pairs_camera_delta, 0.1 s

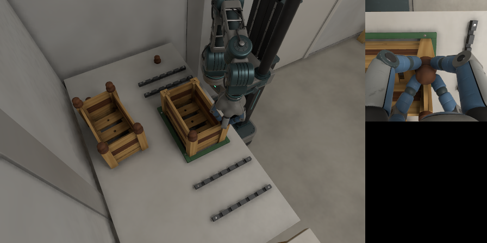R 171 -8 933, -1 51 86, -30 82 -49, 27, tips 0 -24 157, 23 0 157, 0 22 157, -23 0 157. Base. Camera 979, 1 -51 -86

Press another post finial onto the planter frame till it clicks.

position x=+0 y=+0 z=+0 rotation rx=+0.0 ry=-0.1 rz=-0.1 grip=+19 thumb thumb_x=+0 thumb_y=-11 thumb_z=+0 index index_x=+10 index_y=+0 index_z=+0 middle middle_x=+0 middle_y=+10 middle_z=+0 ring ring_x=-10 ring_y=+0 ring_z=+0 | base forward=+0 left=+0 turn_left=+0.0
